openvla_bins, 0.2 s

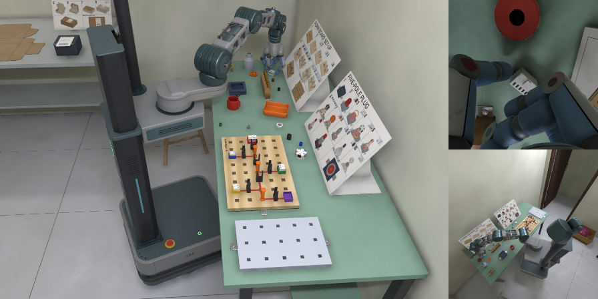R 251 -420 2005, -1 75 66, 78 41 -46, 42, tips 0 -30 158, -15 0 129, 0 31 158, 23 0 97. Base. Camera 1042, 1 -75 -66

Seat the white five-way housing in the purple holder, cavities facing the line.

128 130 130 128 128 128 67 128 128 128 128 128 128 128 128 128 128 128 128 128 128 128
